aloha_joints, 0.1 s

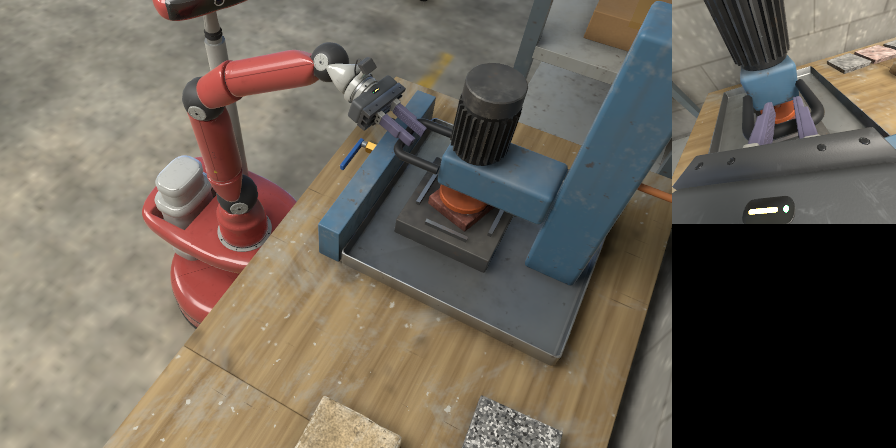R joints -41 -9 -26 75 138 -45 33, 556 -3 1055, 95 -20 -23, -20 -98 4, 27. Torso joints 119. Camera 821 -764 1849, -29 51 -81, 87 50 1
[-0.721, -0.166, -0.447, 1.313, 2.401, -0.780, 0.578, 0.25, 0.119]

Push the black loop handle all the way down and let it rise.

[-0.713, -0.179, -0.436, 1.371, 2.377, -0.767, 0.600, 0.24, 0.119]
